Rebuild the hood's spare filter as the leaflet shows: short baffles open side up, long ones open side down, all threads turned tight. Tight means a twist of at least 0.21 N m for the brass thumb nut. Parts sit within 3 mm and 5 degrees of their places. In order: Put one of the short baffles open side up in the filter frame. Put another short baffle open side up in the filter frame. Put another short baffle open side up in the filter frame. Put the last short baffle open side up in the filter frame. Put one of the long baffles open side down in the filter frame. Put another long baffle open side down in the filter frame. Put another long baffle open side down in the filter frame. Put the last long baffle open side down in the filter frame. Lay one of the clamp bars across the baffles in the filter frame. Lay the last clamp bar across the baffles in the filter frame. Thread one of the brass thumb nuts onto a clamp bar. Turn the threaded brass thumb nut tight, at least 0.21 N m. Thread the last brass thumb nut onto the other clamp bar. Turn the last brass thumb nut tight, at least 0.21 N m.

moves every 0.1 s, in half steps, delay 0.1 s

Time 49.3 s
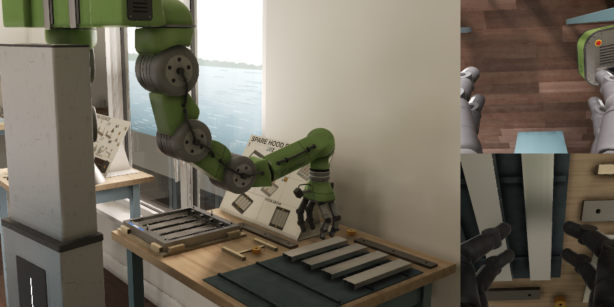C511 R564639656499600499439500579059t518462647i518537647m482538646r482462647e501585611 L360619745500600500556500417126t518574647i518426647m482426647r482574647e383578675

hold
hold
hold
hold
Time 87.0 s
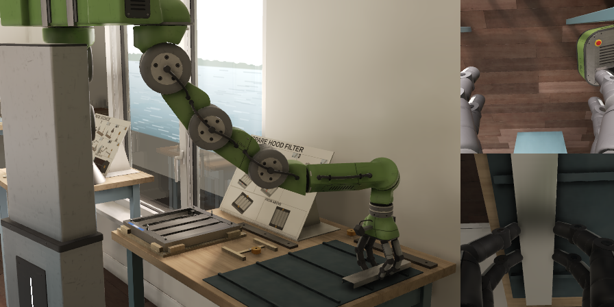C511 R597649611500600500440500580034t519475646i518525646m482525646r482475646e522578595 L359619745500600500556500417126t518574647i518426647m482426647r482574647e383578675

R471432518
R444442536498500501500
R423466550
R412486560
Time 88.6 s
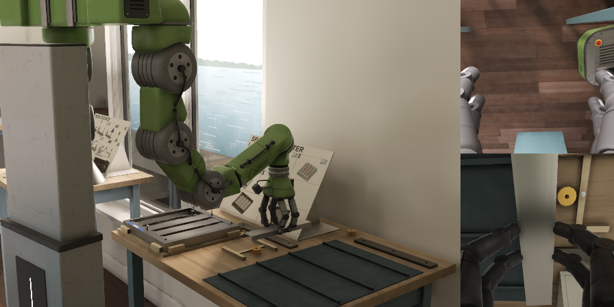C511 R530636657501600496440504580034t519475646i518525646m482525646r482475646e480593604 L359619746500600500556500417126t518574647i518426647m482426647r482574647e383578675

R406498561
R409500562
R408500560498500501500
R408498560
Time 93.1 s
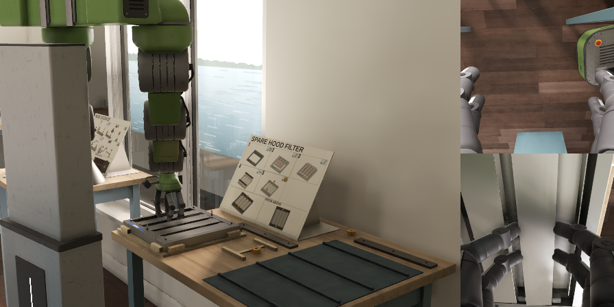C511 R450647714504600495439506579034t519475646i518525646m482525646r482475646e457580640 L359619746500600500556500417126t518574647i518426647m482426647r482574647e383578675

Rt500499500i500501500m500501500r500499500
R501500497t500499500i500501500m500501500r500499500
Rt500498500i500502500m500502500r500498500
R499498498t500498500i500501500m500501500r500497500
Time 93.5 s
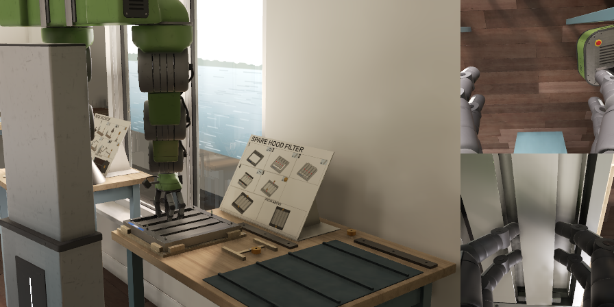C511 R450647714504600495439506579038t519473646i518527647m482527646r482474646e457580641 L359619746500600500556500417126t518574647i518426647m482426647r482574647e383578675

R499494498t500496500i500505500m500504500r500495500
R499488498t500496500i500505500m500504500r500493500
R499478498i500504500r500493500
R501472497r500497500
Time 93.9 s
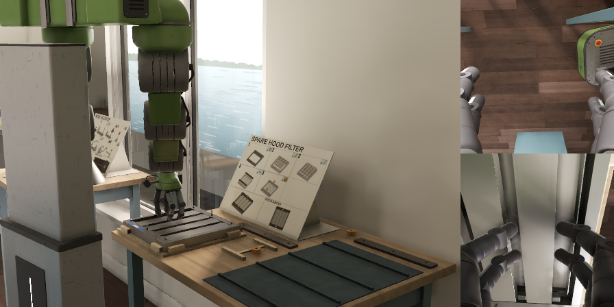C511 R450646714504600495439507579046t519469646i518531647m482531646r482469646e457580641 L359619746500600500556500417126t518574647i518426647m482426647r482574647e383578675

R513470495503500501500
R526474490505500504500
R532484487507500505500r500501500
R534494488507500505500
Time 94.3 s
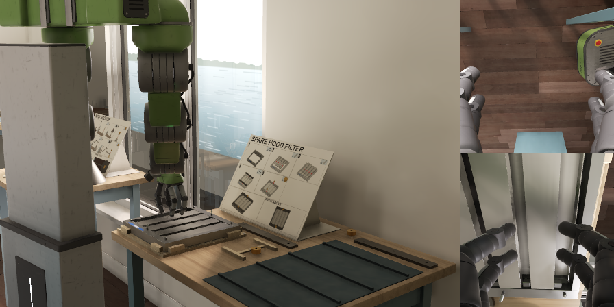C511 R453640713501600497439503579048t519469646i518532647m482532646r482467646e460583637 L359619746500600500556500417126t518574647i518426647m482426647r482574647e383578675

R523498492
hold
hold
hold
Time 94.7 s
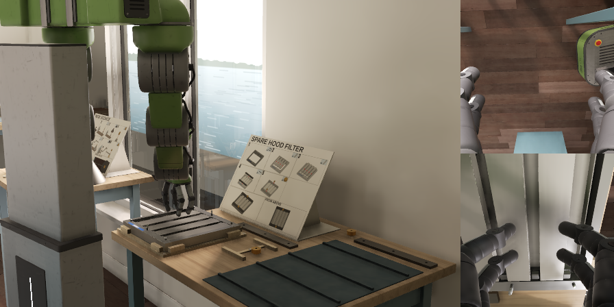C511 R457640712500600500439500579048t519469646i518532647m482532646r482468646e461584635 L359619746500600500556500417126t518574647i518426647m482426647r482574647e383578675

hold
Rt500499500
Rt500493502i500506502m500506502r500494502
Rt500483504i500519503m500520504r500481504
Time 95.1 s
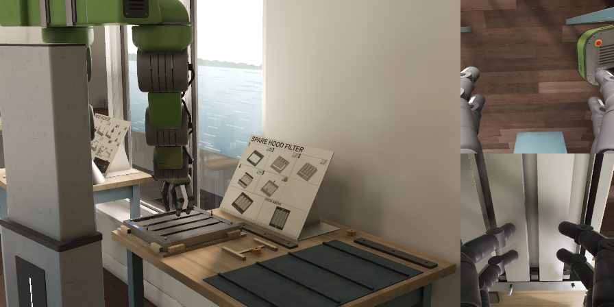C511 R457640712500600500439500579048t519468646i518532647m482532646r482468646e461584635 L359619746500600500556500417126t518574647i518426647m482426647r482574647e383578675

Rt500470503i500529502m500532502r500471503
Rt500468499i500535498m500532499r500465499
Rt500475497i500526497m500525497r500474497
Rt500486497i500515497m500514497
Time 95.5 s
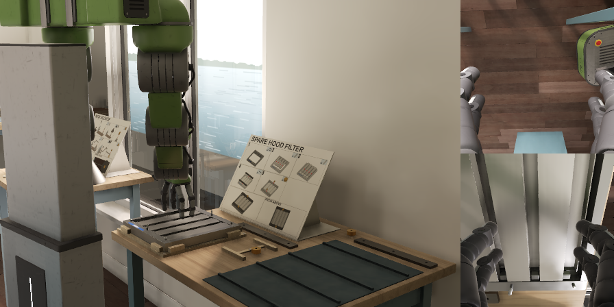C511 R457640712500600500439500579113t519436649i518564649m482564649r482436649e461584635 L359619746500600500556500417126t518574647i518426647m482426647r482574647e383578675

Rt500493498
hold
hold
R501486497t500506500i500498500m500498500r500503500
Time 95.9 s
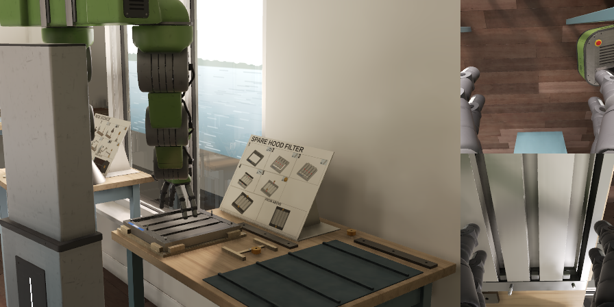C511 R457640712500600500439500579126t519426647i518574647m482573647r482426647e461584635 L359619746500600500556500417126t518574647i518426647m482426647r482574647e383578675

R501474493t500512500i500492500m500492500r500508500
R500476470500492500500t500512500i500489500m500489500r500511500
R498488444500480500500t500510499i500489499m500489499r500510499
R498500419500470500500t500507500i500490499m500490499r500509499
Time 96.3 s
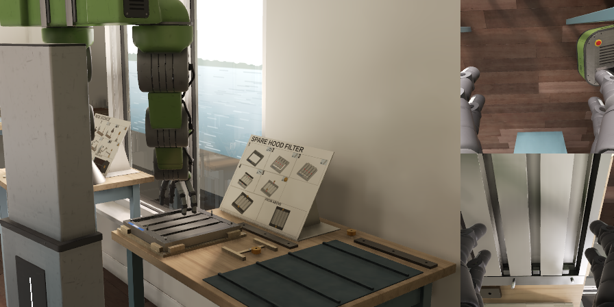C511 R457636709500600500436500577111t519437647i518564647m482564647r482436648e461587630 L359620746500600500556500417126t518574647i518426647m482426647r482574647e383578675

R500510402500464500500t500505500i500489500m500489500r500510499
R501514394500462500500t500504500i500488500m500488500r500511500
R503514398497462499500t500505500i500488500m500488500r500512500
R510514412497462499500t500506500i500488497m500488497r500512498
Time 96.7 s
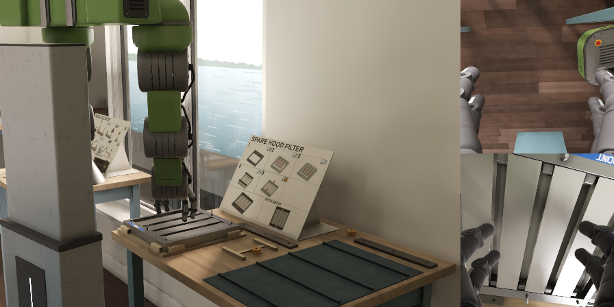C511 R457638688500600501418499557091t519444647i518551647m482551647r482448647e462595611 L359619745500600500556500417126t518574647i518426647m482426647r482574647e383578675

R519514428497462499500t500508500i500488491m500488491r500512493
R532514443497460499500t500508500i500487486m500487486r500512487
R544512460497460499500t500509497i500488487m500489487r500512486
R556510478500462500500t500509494i500490492m500490492r500511490
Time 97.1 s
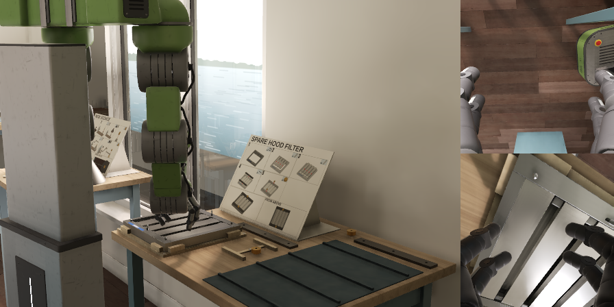C511 R462641674500600500405500531066t519453647i518535636m482535636r482464638e464598599 L359619746500600500556500417126t518574647i518426647m482426647r482574647e383578676

R568510494500462500500t500509490i500497496m500497496r500504495
R579510511499462498500t500510488i500498499m500497499r500503499
R590508526499462498500t500511490i500498500m500498500r500503500
R594506533499462498500t500509494
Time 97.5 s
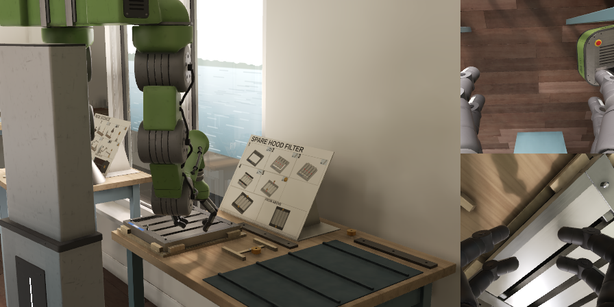C511 R478643675499600500400499503047t519466635i518529631m482529631r482471631e468597602 L359619746500600500556500417126t518574647i518426647m482426647r482574647e383578676

R596506536502462499500t500502502i500493498m500493498r500507498
R597506535502462499500t500494503i500499500m500499500r500501500
R597506535501462497500t500499499
R596506536503462496500t500502497
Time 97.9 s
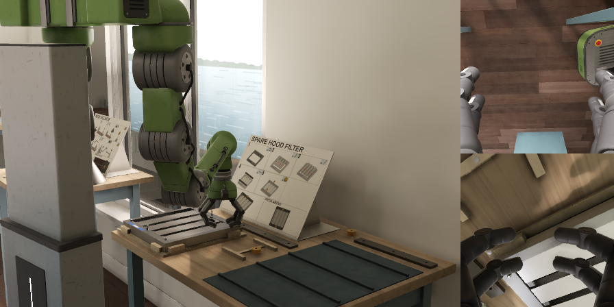C511 R498645683499600499403499474041t519468635i518525630m482525630r482476630e475593613 L359619746500600500556500417126t518574647i518426647m482426647r482574647e383578675

R597506538503462498500t500504496
R596506536502462499500
R592508534501464497500t500504499i500498499m500498499r500502499
R566516525501474497500t500502500i500501500m500501500r500499500
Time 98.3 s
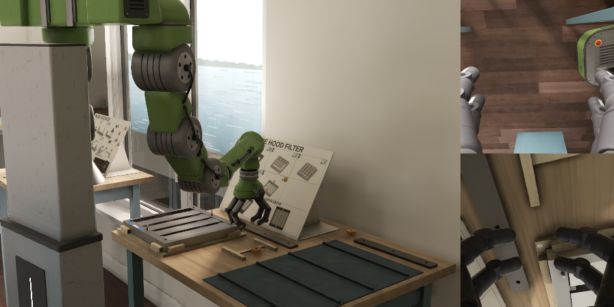C511 R519647691499600499415499448039t519472630i518526631m482526631r482474631e486586624 L359619746500600500556500417126t518574647i518426647m482426647r482574647e383578675

R540524514503484498500i500501500m500501500
R517518506i500501500m500501500
hold
hold
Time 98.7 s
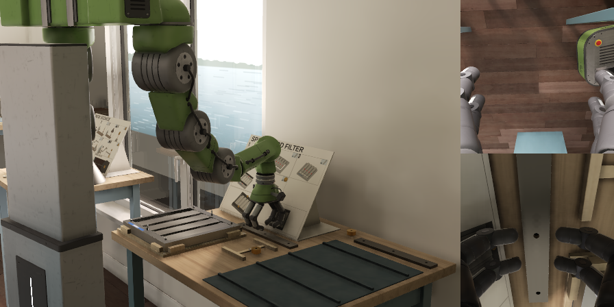C511 R527651694499600500421499439037t519474631i518527631m482527631r482474631e489584627 L359619746500600500556500417126t518574647i518426647m482426647r482574647e383578675

hold
R499498498500500500500
hold
R501506497
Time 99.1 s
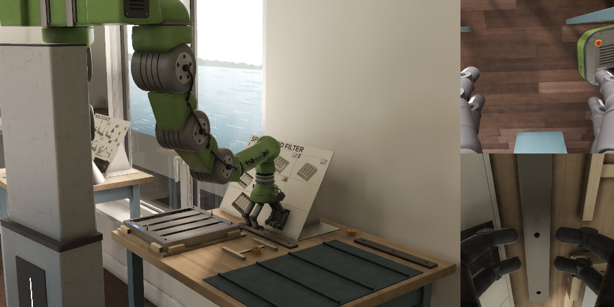C511 R527651694500600500421500439037t519474631i518526630m482526630r482473631e489584627 L359619746500600500556500417126t518574647i518426647m482426647r482574647e383578675

R499520498
R499528498
R499526498
R499518498
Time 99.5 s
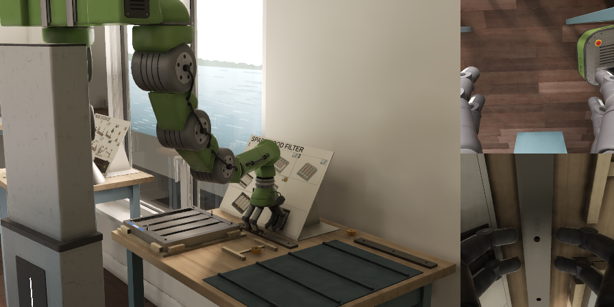C511 R527655695500600500420499439037t519474630i518526630m482526630r482473631e489584628 L359619746500600500556500417126t518574647i518426647m482426647r482574647e383578675

R501512497
R501508497
R501504497500500500500
hold
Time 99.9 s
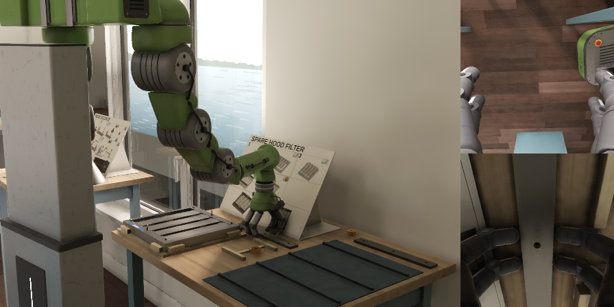C511 R527658695500600500420500439036t519474630i518526630m482526630r482473631e489584628 L359619746500600500556500417126t518574647i518426647m482426647r482574647e383578675

Rt500499501
hold
Rt500505500i500495500m500495500r500505500
hold
Rt500504500m500495500r500505500
Rt500498500i500501500m500501500r500502500
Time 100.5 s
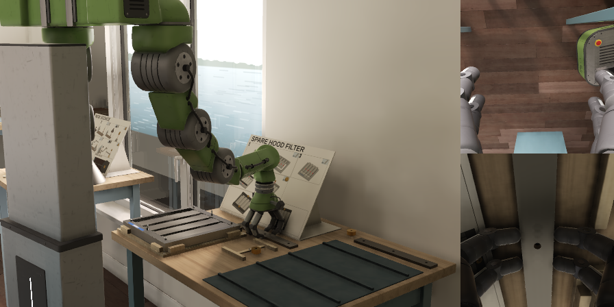C511 R527658695500600500420500439031t519477631i518524631m482524631r482477631e489584628 L359619746500600500556500417126t518574647i518426647m482426647r482574647e383578675

Rt500503498i500491497m500491497r500508497
Rt500509495i500483492m500483492r500516492
Rt500514492i500477487m500477487r500522487
Ri500479488m500479488r500522488
Rt500513493i500480489m500480489
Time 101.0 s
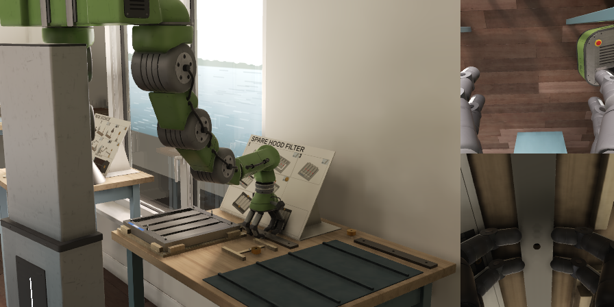C511 R527658695500600500420500439029t519477630i518522629m482522630r482478630e489584628 L359619746500600500556500417126t518574647i518426647m482426647r482574647e383578675

Rt500513494
Rr500521489
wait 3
R499490498
R499464498
R496434497
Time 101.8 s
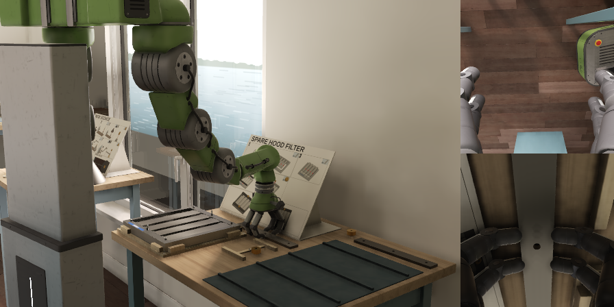C511 R527657695500600500420500439028t519478630i518522630m482522629r482478630e489584628 L359619746500600500556500417126t518574647i518426647m482426647r482574647e383578675

R476416495
R452418492
R425444489
R405472486
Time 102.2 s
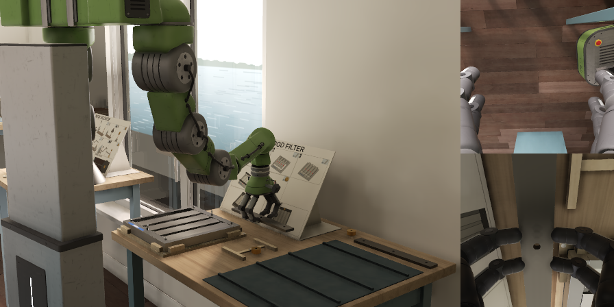C511 R520641694500600501420501440028t519478630i518522630m482522629r482478630e484586624 L359619746500600500556500417126t518574647i518426647m482426647r482574647e383578675

R395490483
R393496484
R393498484
R393498484
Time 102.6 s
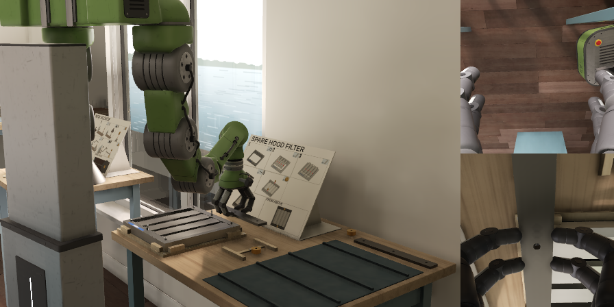C511 R497639691500600500420501440028t519478630i518522630m482522629r482478630e474590617 L359619746500600500556500417126t518574647i518426647m482426647r482574647e383578675

R395498483
R395498483
R393498484
R392500482
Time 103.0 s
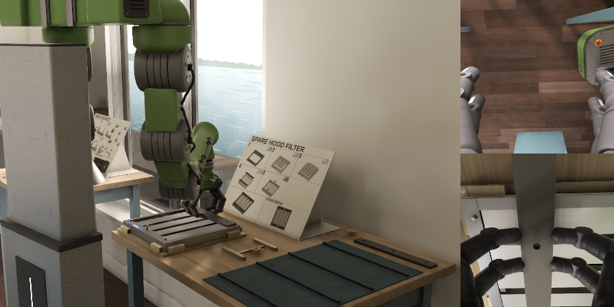C511 R474639688501600500420501440028t519478630i518522630m482522629r482478630e466592612 L359619746500600500556500417126t518574647i518426647m482426647r482574647e383578675

R395502483
R395504483
R395506485
R400508485
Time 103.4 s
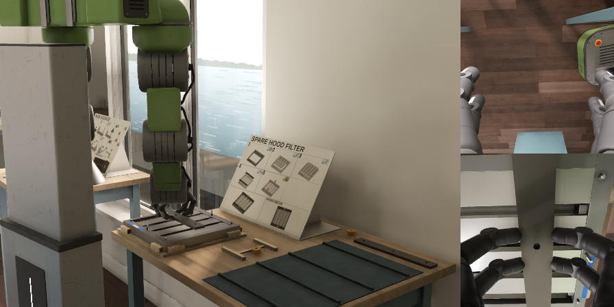C511 R451640685501600500420500440028t519478630i518522630m482522629r482478630e460594610 L359619746500600500556500417126t518574647i518426647m482426647r482574647e383578675

R422510486
R444510490
R471506493
hold
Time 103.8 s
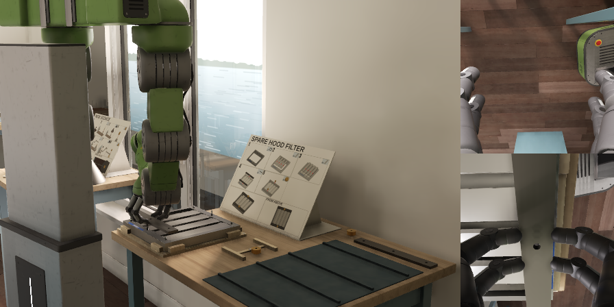C511 R436642682501600500420500439028t519478630i518522630m482522629r482478630e457594610 L359619746500600500556500417126t518574647i518426647m482426647r482574647e383578675

hold
hold
R499506498
R499514498499500498500
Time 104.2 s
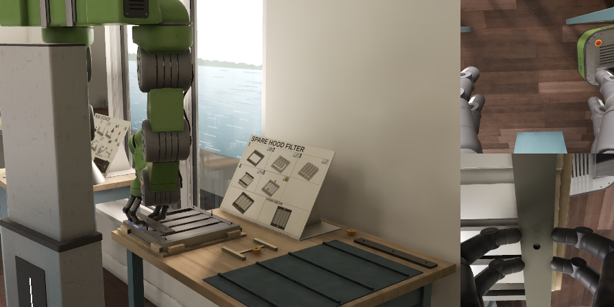C511 R436643682500600500420500439028t519478630i518522630m482522629r482478630e457594609 L359619746500600500556500417126t518574647i518426647m482426647r482574647e383578675

R499516498
R499514498
R501514497
R501512497
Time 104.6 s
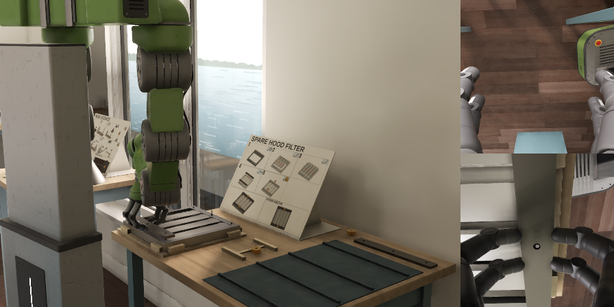C511 R435647682501600499420500439028t519478630i518522630m482522629r482478630e457595609 L359619746500600500556500417126t518574647i518426647m482426647r482574647e383578675

R501510497
R501508497
hold
R501498497502500499500
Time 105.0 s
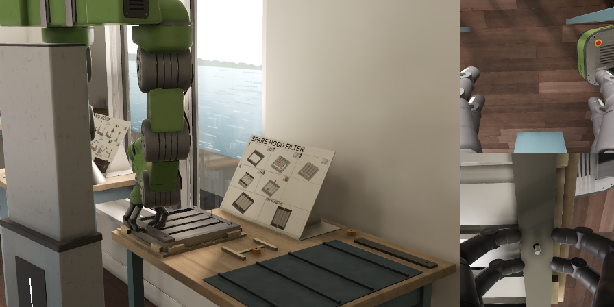C511 R436649683501600499420500439028t519478630i518522630m482522629r482478630e457595609 L359619746500600500556500417126t518574647i518426647m482426647r482574647e383578675

hold
hold
R501502497t500507497i500489496m500489496r500512496
Rt500499500i500499500m500499500r500501500
Ri500501500m500501500r500499500
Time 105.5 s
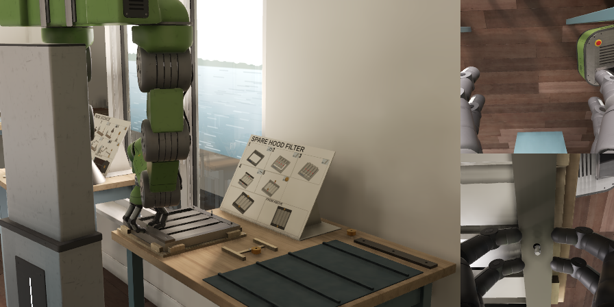C511 R436649683501600500420501439029t519477630i518522630m482522629r482478630e457595609 L359619746500600500556500417126t518574647i518426647m482426647r482574647e383578675

R501500497t500498500i500501500m500501500r500499500
Rt500498500i500502500m500502500r500499500
R501498497t500497500i500502500m500502500r500498500
R501494497t500492501i500509501m500509501r500491501
